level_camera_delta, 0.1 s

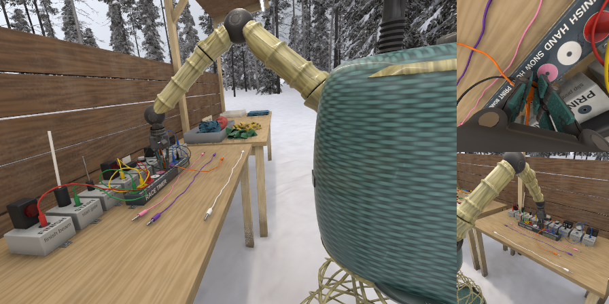R -324 298 987, -3 99 14, -97 1 -24, 13. Base. Camera 368, -2 26 97, 100 9 0

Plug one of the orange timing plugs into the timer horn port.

R500498499500500500514 B500500500
